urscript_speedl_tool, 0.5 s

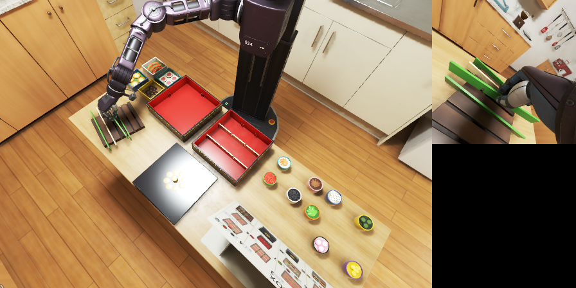R -420 807 544, -7 100 -5, -80 -9 -59, 1, tips 12 32 105, 20 44 106, 5 45 105, -8 33 53, -18 33 48. Base. Camera 879, 1 89 46, 100 -2 0

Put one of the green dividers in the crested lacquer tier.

speedl(in_tool([0.164, -0.147, -0.060, 0.00, 0.04, -0.69]), a=5)
rq_move(255)
set_thumb([0.000, 0.000, 0.000])
set_index([0.000, 0.000, 0.000])
set_middle([0.000, 0.000, 0.000])
set_ring([0.000, 0.000, -0.004])
set_little([0.000, 0.002, -0.004])
set_base([0.000, 0.000, 0.000])
